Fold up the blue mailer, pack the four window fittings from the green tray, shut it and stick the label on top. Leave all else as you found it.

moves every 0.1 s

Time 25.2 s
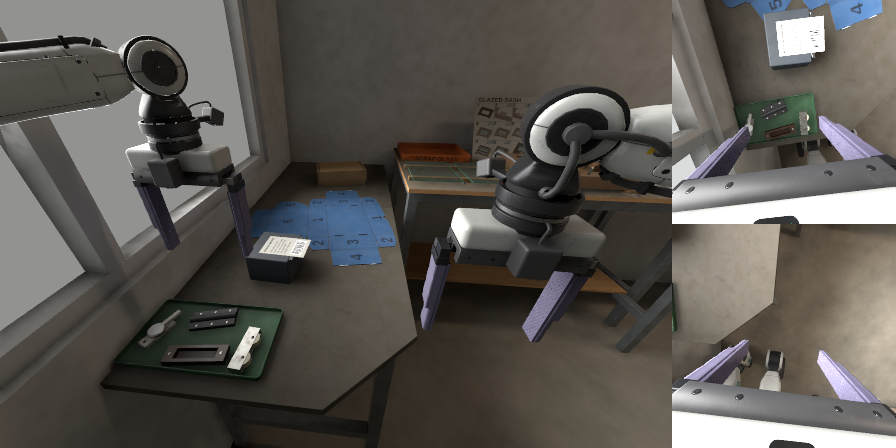C531 R549578308500600500599500487128e612522268 L444567340500600500599500487128e394511286 E508531

hold
R500498500 L500498500
R500492500e500492500 L500492500e500492500
R500484500e500483500 L500484500e500483500
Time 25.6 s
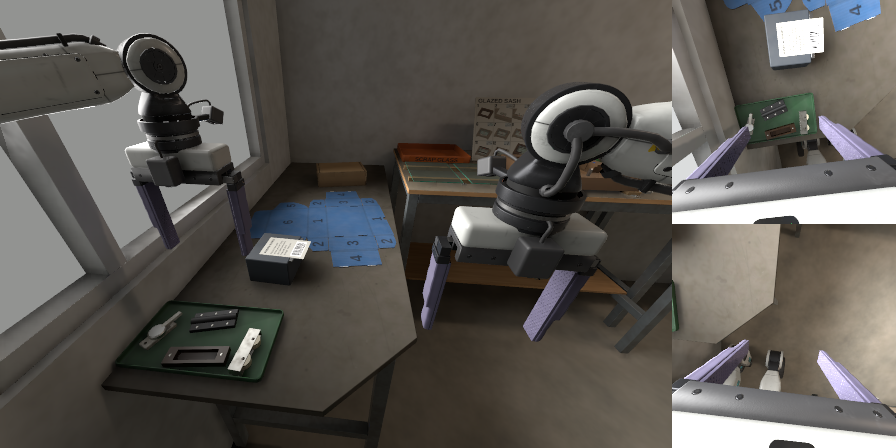C531 R549577308500600500599500487128e612522268 L444566340500600500599500487128e394512286 E508531

R500478500e500478500 L500477500e500478500
R500474500e499477500 L500474500e501477500
R500475500e499478500 L500475500e501478500
R500479500e500480500 L500479500e500480500
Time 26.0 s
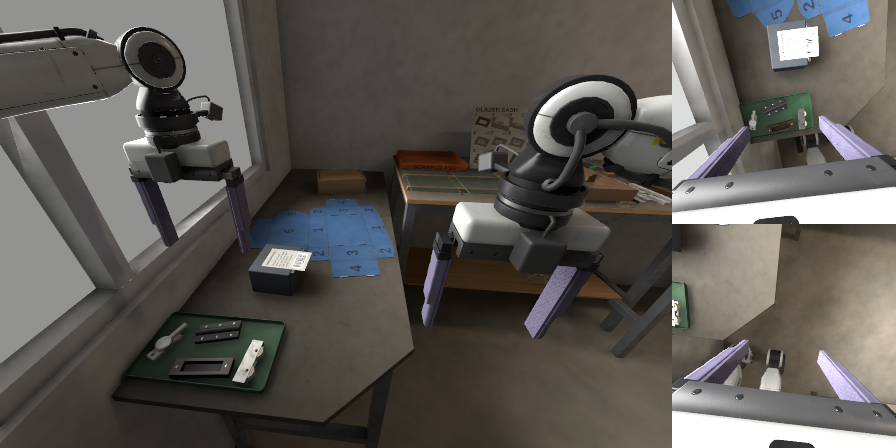C531 R549576308500600500599500487128e612522268 L444565340500600500599500487128e394512286 E508531

R500481500e500480500 L500481500e500480500
R500481500e500480500 L500481500e500480500
R500480500e500480500 L500480500e500480500
R500481500e500481500 L500481500e500481500
